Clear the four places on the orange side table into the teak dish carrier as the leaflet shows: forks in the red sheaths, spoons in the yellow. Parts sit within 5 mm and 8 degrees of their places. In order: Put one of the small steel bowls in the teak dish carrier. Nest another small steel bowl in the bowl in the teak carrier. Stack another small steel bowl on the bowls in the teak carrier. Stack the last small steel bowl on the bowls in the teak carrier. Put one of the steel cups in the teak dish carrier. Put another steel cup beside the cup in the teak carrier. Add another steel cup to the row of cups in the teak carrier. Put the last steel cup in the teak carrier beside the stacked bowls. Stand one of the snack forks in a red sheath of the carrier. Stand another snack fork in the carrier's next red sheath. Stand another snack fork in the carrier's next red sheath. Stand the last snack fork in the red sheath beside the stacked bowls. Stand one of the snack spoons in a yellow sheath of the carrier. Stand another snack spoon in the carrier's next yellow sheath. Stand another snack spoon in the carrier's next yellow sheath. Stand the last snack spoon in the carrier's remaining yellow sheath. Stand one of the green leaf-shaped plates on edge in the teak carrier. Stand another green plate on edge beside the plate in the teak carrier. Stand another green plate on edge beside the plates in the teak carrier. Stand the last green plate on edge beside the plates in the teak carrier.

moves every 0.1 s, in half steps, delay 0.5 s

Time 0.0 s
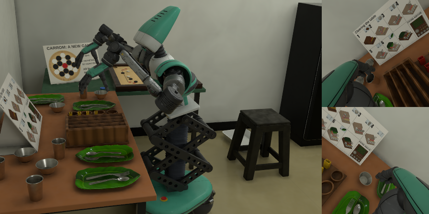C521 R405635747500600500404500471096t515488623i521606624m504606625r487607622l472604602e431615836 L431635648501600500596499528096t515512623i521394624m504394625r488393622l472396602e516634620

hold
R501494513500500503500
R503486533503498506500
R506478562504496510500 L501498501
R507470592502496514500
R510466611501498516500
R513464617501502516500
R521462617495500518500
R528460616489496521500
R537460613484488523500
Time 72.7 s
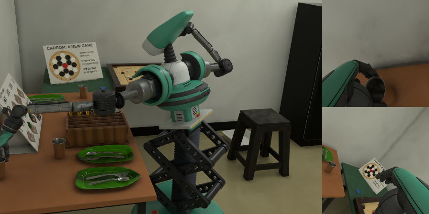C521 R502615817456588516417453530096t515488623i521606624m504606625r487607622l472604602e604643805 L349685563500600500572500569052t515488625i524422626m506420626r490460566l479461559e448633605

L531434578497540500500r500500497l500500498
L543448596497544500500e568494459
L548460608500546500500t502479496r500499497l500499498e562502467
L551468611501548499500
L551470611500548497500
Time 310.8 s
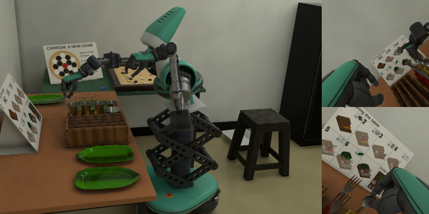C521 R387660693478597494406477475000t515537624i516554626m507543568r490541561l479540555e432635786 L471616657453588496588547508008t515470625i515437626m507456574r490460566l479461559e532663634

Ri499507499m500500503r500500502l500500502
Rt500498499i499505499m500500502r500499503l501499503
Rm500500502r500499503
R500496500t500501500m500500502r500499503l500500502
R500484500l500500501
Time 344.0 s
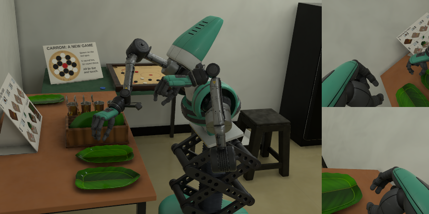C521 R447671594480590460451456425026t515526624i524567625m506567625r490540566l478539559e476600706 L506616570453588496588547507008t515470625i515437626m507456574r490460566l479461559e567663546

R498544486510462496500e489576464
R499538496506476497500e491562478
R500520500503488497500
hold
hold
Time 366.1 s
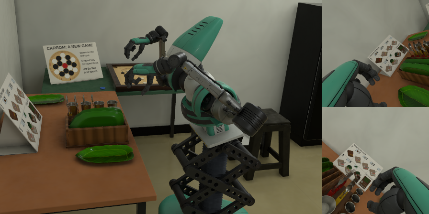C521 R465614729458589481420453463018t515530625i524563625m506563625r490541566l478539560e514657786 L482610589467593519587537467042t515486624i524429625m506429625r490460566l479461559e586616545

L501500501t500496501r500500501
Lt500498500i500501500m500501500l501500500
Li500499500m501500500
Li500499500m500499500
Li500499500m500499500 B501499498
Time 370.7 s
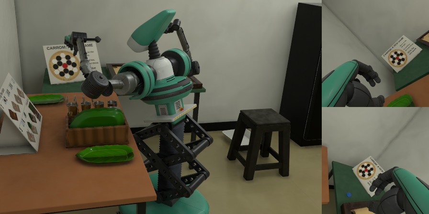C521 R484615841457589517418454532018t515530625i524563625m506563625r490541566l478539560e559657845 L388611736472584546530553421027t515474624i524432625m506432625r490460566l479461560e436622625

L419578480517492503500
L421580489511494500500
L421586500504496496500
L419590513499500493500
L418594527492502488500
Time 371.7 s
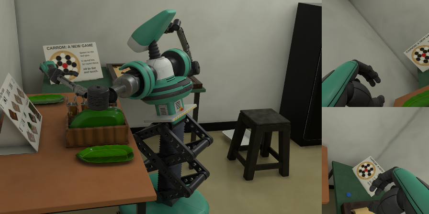C521 R484615841457588517418453532018t515530625i524563625m506563625r490541566l478539560e560657845 L352645727458565563532576444027t515474624i524432625m506432625r490460566l479461560e437635623

L480580595460518483500
L492574592462518486500
L502570569471514489500
L504554540480510494500
L505532514489506497500
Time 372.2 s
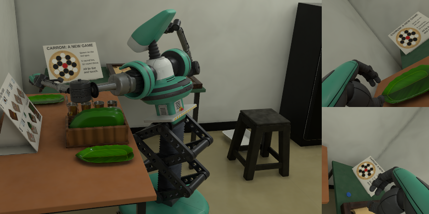C521 R484615841457589517418453532018t515530625i524563625m506563625r490541566l478539560e560657845 L334669743475583550537556426027t515474624i524432625m506432625r490460566l479461560e414634643

L503512503
hold
hold
hold
hold
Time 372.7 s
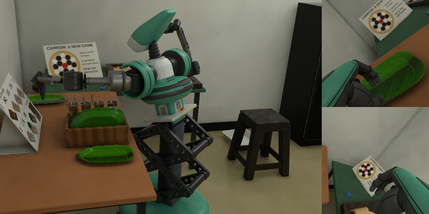C521 R484615841457589517418454532018t515530625i524563625m506563625r490541566l478539560e559657845 L332688762492596526530528409027t515474624i524432625m506432625r490460566l479461560e401632671

L501500499
L503504497
L503506497500498500500
L502508496
L502508496
L504508496
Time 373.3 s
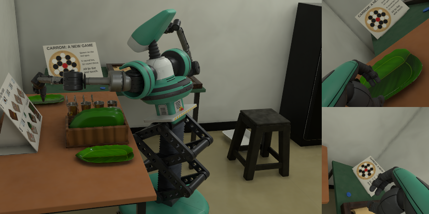C521 R484615841457589517418454532018t515530625i524563625m506563625r490541566l478539560e560657845 L332690762492597525529526408027t515474624i524432625m506432625r490460566l479461560e401633672

L503508497
L501510499
L500510500
L500510500
L500510500
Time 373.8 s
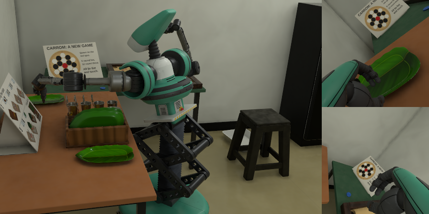C521 R484615841457589517418454532018t515530625i524563625m506563625r490541566l478539560e560657845 L333692761492597525530526408027t515474624i524432625m506432625r490460566l479461560e401633671

L500510500
L500510500
L500510500
L500510500
L501510499
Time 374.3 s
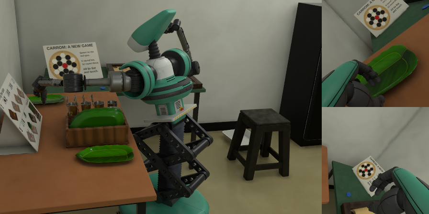C521 R484615841457589517418454532018t515530625i524563625m506563625r490541566l478539560e559657845 L333695761492597525530526408027t515474624i524432625m506432625r490460566l479461560e401635671

L501510499
L500500500
hold
hold
hold
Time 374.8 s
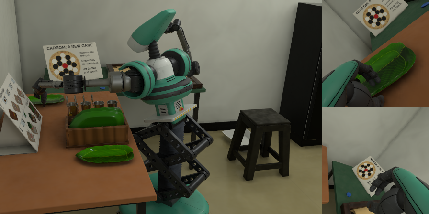C521 R484615841457589517418454532018t515530625i524563625m506563625r490541566l478539560e560657845 L333698761492597525530526408027t515474624i524432625m506432625r490460566l479461560e401637671

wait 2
Li500501500
Lt500496500i500505500m500505500
hold
Li500505500m500505500
L500498500t500496500i500505500m500505500
Li500505500m500505500
Lt499497500i500506500m500505500
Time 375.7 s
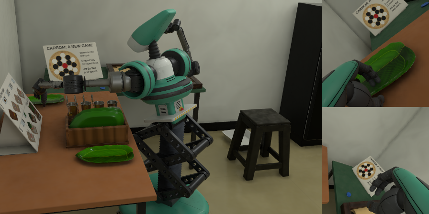C521 R484615841457589517418454532018t515530625i524563625m506563625r490541566l478539560e560657845 L333698761492597525530526408026t515474624i524433625m506432625r490460566l479461560e401637671

Lt499496500i500506500m500505500
Li500506500m500505500
Lt500496500i500506500m500505500
Lt500499499i499502499m500501499
Lt501493498i498504498m500503498r500500499l500500499
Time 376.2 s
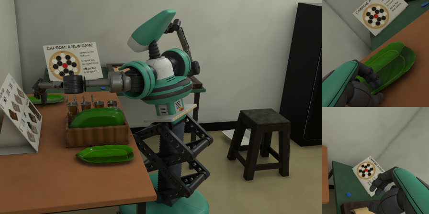C521 R484615841457589517418454532018t515530625i524563625m506563625r490541566l478539560e560657845 L333698761492597525530526408012t516468624i524441626m506441625r490460566l479461560e401637671

Lt502486495i498506496m499505496r500500497l500500497
Lt502482494i499506497m499506497
Lt502483494i499506496r500500497l501500497
L500486500t502483495i498508497m500507498r500500497l501499498
L500466500r500500497l501499498
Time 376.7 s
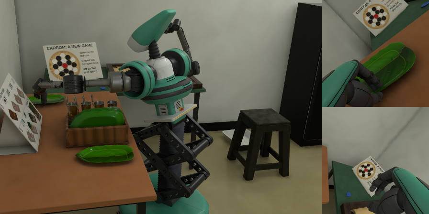C521 R484615841457589517418453532018t515530625i524563625m506563625r490541566l478539560e560657845 L333698761492597525530526408005t515466625i525446627m507445626r490460566l479461560e401637671

L500444500r500500497l500500498
L501430499
L501422499499500501500i498509497r500499497l500500498
L500420500e504458496
L503414500t501488495m499507496r500499498l500499498
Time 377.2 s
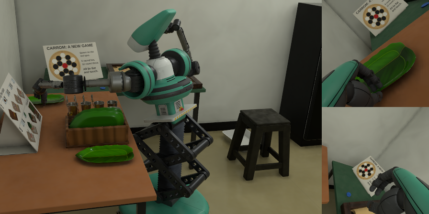C521 R484615841457589517418454532018t515530625i524563625m506563625r490541566l478539560e560657845 L333697761492597525530526408003t515465624i524447625m506447624r490460562l479460556e401637671

L507406499
L514396498t501489496r499499498
L523384495e512454486
L531380493499500499500i498508496m499509495l500499499e516448488
L536380491e517454486
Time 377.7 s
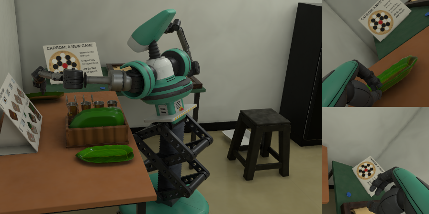C521 R484615841457589517418453532018t515530625i524563625m506563625r490541566l478539560e560657845 L333679761491597524530526408000t515461624i524448626m507448625r490459558l479460553e402628669

L539382489t502490497r500498499e519458485
L539384489e520456489
L543386490
L546392493
L538412494
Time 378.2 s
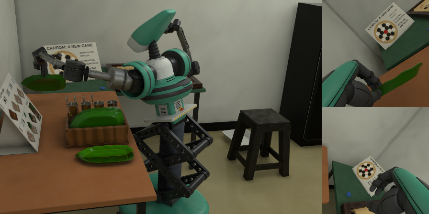C521 R484615841457589517418454532018t515530625i524563625m506563625r490541566l478539560e559657845 L338651760492597524530525408000t514460623i524448626m507447625r490458556l478459551e405617666

L527436497
L513464499
L504484499
hold
L500498500501500501500
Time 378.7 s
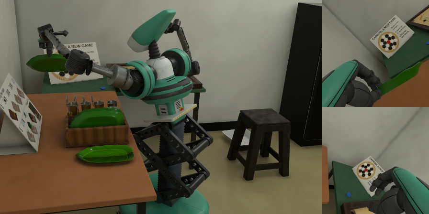C521 R484615841457589517418454532018t515530625i524563625m506563625r490541566l478539560e560657845 L349620758492597524530525408000t515460623i524448625m507447625r490457556l478458551e409606663

Li498507497m498510494
hold
B498501504
B493505514
L502498496 B485510527
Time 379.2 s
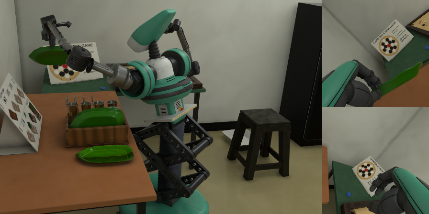C521 R484615841457589517418454532018t515530625i524563625m506563625r490541566l478539560e560657845 L353611757492597524530525408000t515460623i524448625m507447625r490457556l478458551e411603664

B478515539
L503494489503498500500 B471519551
B466522561
B462524568
L504498499 B459525572
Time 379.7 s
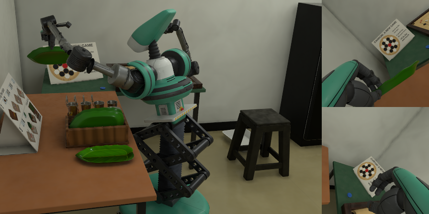C521 R482615840457589516417454531018t515530625i524563625m506563625r490541566l478539560e558657844 L352611754491597523531525408000t515461623i524448625m505448625r490457556l478458551e412603660

B458526574
B459526574
L503496500 B460525571
B464523565
Lt501490497 B469520556
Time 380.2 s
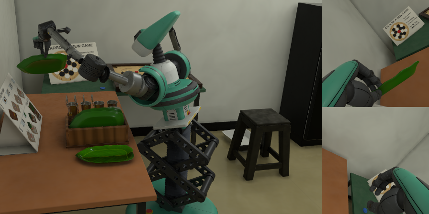C521 R469615812454589507412454513018t515530625i524563625m506563625r490541566l478539560e542657832 L359611701487597522550525417000t515461623i524448625m505448625r490457556l478458551e436603623

B475516546
B481512534
B489508520
hold
hold
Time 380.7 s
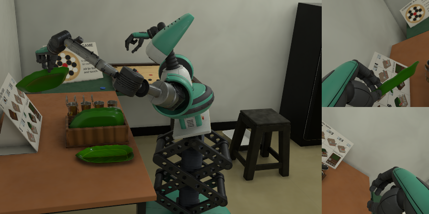C521 R461614772454589495412454490018t515530625i524563625m506563625r490541566l478539560e525657812 L384611637481597518570526433000t515461623i524448625m505448625r490457556l478458551e479603582

hold
hold
hold
hold
Lt500490496
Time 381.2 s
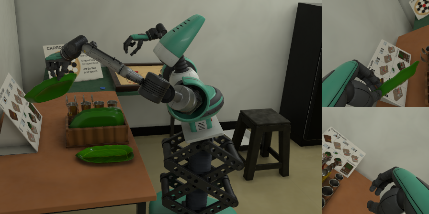C521 R461614756454588490414453480018t515530625i524563625m506563625r490541566l478539560e520657803 L399610613479597516577526441000t514461624i524448625m505448625r490457556l478458551e499603569

hold
hold
hold
L508492514496506496500
L516490535492514491500
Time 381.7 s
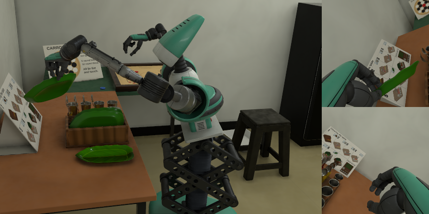C521 R460614757455589490414453480018t515530625i524563625m506563625r490541566l478539560e520657803 L399611614479597515577526441000t514461624i524448625m505448625r490457556l478458551e499603569

L526500563485522487500
L536514586479530484500
L542524601477534481500e469474548
L543528605472534479500e465470560
L546532605470532479500e462472568
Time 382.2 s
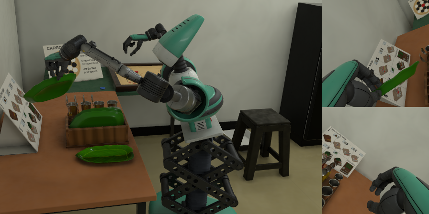C521 R460615757455589490414454480018t515530625i524563625m506563625r490541566l478539560e520657803 L399610615481597515576524440000t514461623i524448625m505448624r490457556l478458551e498602570

L549536602467532479500e463474575
L553540595464532479500
L558540586461530479500
L561550566460526480500
L558554545462522483500e487490553
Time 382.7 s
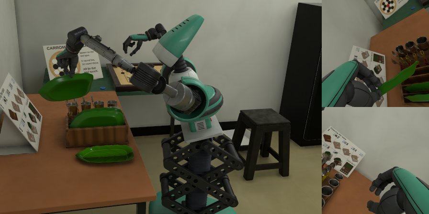C521 R460615757455589490414454480018t515530625i524563625m506563625r490541566l478539560e520657803 L409615637499600498558499419000t514461623i523448625m505448624r490457556l478458551e490596582

L540550523474514489500e492494532
L519538509486508494500e492502515
L507522502494504497500
L503508500499500499500
hold
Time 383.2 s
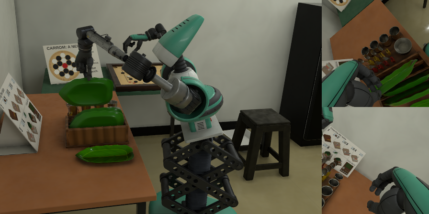C521 R460615757455589490414454480018t515530625i524563625m506563625r490541566l478539560e520657803 L426628661513590458527456414000t514461623i523448625m505448624r490457556l478458551e481591604

hold
hold
hold
L503508492499502499500t500490497m500509495
L506520486500504497500
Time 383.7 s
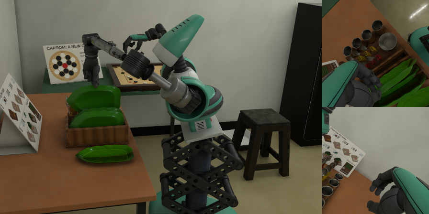C521 R460615757455589490414454480018t515530625i524563625m506563625r490541566l478539560e520657803 L430635663515584448520446418000t514461623i523448625m505449624r490457556l478458551e480591606

L505532490503502497500
L500540500506500500500
L497540508514500503500
L498536513521500505500e503516468
L501546510524500505500t502486495i500502499m501504497e503518465
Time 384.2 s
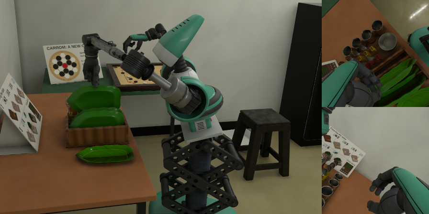C521 R460615757455589490414454480018t515530625i524563625m506563625r490541566l478539560e520657803 L431637662515584448519446418000t514462623i523449625m505449624r490457556l478458551e480592604

L500546506521500505500t504483495i500502500
L500536500517500503500
L501530499514500503500t503486496
L501518499i498506497
hold
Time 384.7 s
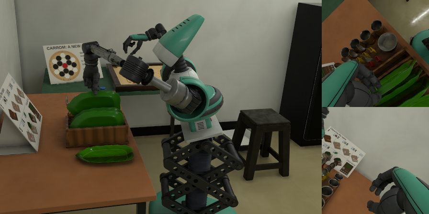C521 R460615757455588490414453480018t515530625i524563625m506563625r490541566l478539560e520657803 L430645663513589456520454413000t511465624i523452624m505452622r490457556l478458551e479596599

L500498500501500501500
hold
hold
hold
hold
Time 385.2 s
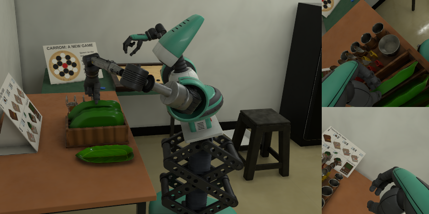C521 R460615757455589490414454480018t515530625i524563625m506563625r490541566l478539560e520657803 L430656663511594469521467408000t512463624i524449625m507449623r490457556l478458551e480601591

L503508503t504486495
L506518503
L506524500
L503522500
L501512501
L500502500
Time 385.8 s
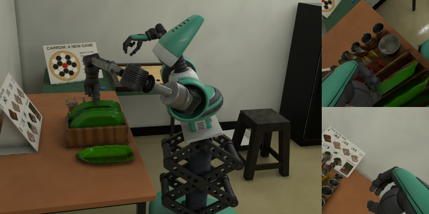C521 R460615757455589490414454480018t515530625i524563625m506563625r490541566l478539560e520657803 L430656663510595469521468408000t512463624i523449625m507449623r490457556l478458551e480601591

hold
hold
Lt502493498i499503499m499504498
Lt500501500i500501500m500501500
Li500499500m500499500
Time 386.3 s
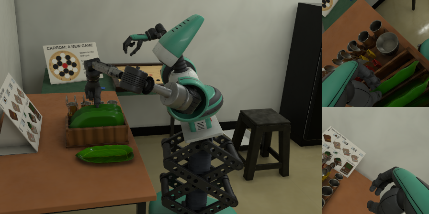C521 R460615757455589490414454480018t515530625i524563625m506563625r490541566l478539560e520657803 L431661664510595469521468408000t513463624i523449625m507448624r490457556l478458551e480603590

Lt500501500i500498500m500498500
Lt500501500i500497500
Lt500503500i500497500m500497500
Lt501506500i500491500m500492500r500502504l500501503
Lt502504500m500492501
Li500493500m500494501r500502507l501502506
Lr500500504l500501503
L500490500r500500504l500500503
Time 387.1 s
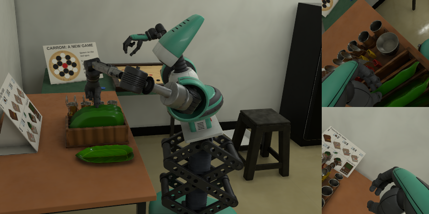C521 R460615757455589490414454480018t515530625i524563625m506563625r490541566l478539560e520657803 L431661664510595469521468408004t513465624i524446625m506446624r490457556l478458551e480603590

L500470500m500499500r500500502l500500502e505484506
L501456501r500500502
L503454500r500500502
L501466499l501500501
L500484500r500501501
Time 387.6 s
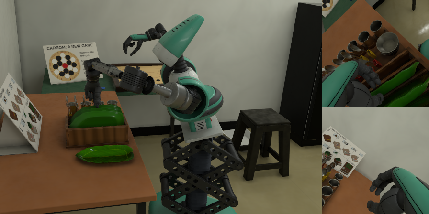C521 R460615757455589490414454480018t515530625i524563625m506563625r490541566l478539560e520657803 L431661664510595469521468408017t514469624i524437625m506437625r490459562l478460556e480603590

Lr500501501
Ll500501501
hold
L503490492501500499500t501504500i500496500m500496500
L508472482506502500500
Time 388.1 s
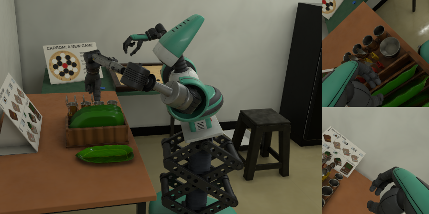C521 R460615757455589490414453480018t515530625i524563625m506563625r490541566l478539560e520657803 L431651664510595470521468408018t514470624i524437625m506437625r490459565l478460559e481600591

L516466452514504501500e535504446
L529474413527506500500e556532404
L532494385537506499500e574560382
L530518374543506499500e589578384
L527538376541504503500
L527554382534502504500
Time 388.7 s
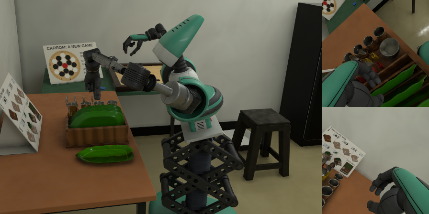C521 R460615757455589490414454480018t515530625i524563625m506563625r490541566l478539560e520657803 L432648662510595471520470407024t515472624i524434625m507434625r490460566l478461560e482600589

L525566389528500507500
L526574396521498508500
L529580402514496509500
L530584406511496509500
L530590418508496506500
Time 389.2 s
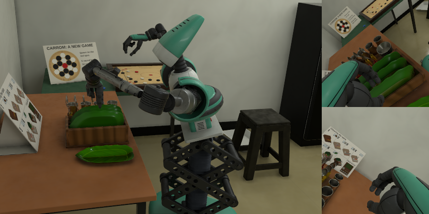C521 R460615757455589490414453480018t515530625i524563625m506563625r490541566l478539560e520657803 L439649635507600503516502401026t515474624i524433625m507433625r490460566l478461560e503615561

L529594429504498504500
L522584447503498503500
L512564469
L508540488
hold
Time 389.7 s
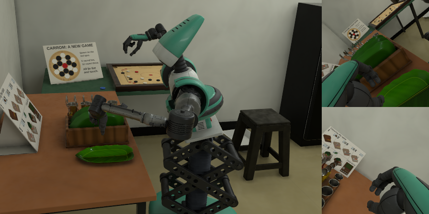C521 R460615757455589490414453480018t515530625i524563625m506563625r490541566l478539560e520657803 L447670608498597523517523404026t515474624i524433625m507433625r490460566l478461560e528632551

L500502500
hold
hold
L500500500
L500504497500502500500
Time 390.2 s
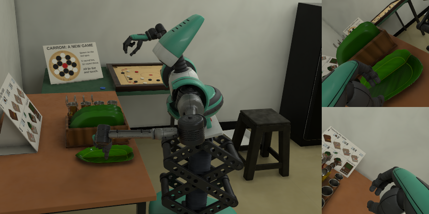C521 R460615757455589490414454480018t515530625i524563625m506563625r490541566l478539560e520657803 L452689596495597526518526405026t515474624i524433625m507433625r490460566l478461560e536636551

L500508494
L502508493500502500500
L500508494
L500510497
L500512500
L500512500
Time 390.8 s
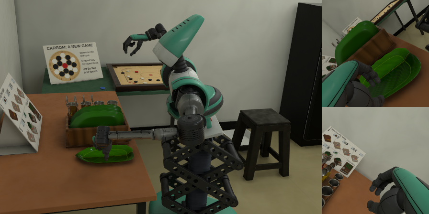C521 R460615757455589490414454480018t515530625i524563625m506563625r490541566l478539560e520657803 L451690595496597525517526405026t515474624i524433625m507433625r490460566l478461560e535636551

L500510500
L501510499
L500510500
L500510500
L500510500
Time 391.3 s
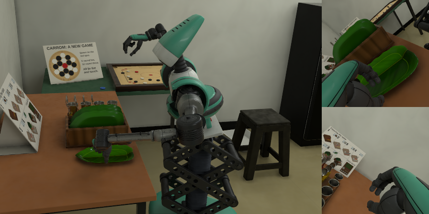C521 R460615757455589490414454480018t515530625i524563625m506563625r490541566l478539560e520657803 L451693594496597525517526405026t515474624i524433625m507433625r490460566l478461560e534636551

L500510500
L500510500
L500512500
L501512501
L500500500
